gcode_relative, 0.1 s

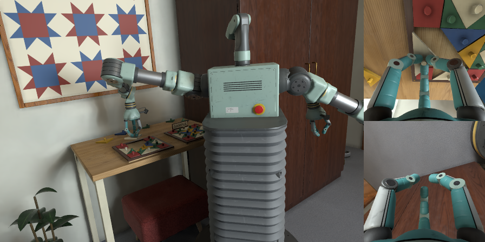R 320 -384 6, 14 -25 -96, 16 96 -23, 22, tips 0 -19 146, 16 9 146, -16 9 146. L 121 599 64, 0 0 -100, -18 -98 0, 8, tips 0 12 145, 11 -6 146, -10 -6 145. Base. Camera -1067 -23 462, 93 27 -26, 25 -96 -9

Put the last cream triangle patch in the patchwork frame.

T1 G91 G1 X0.0 Y0.0 Z0.0 A0.0 B0.0 C0.0 S22.0
T2 G91 G1 X0.0 Y-0.6 Z-6.4 A0.0 B0.0 C0.0 S0.0
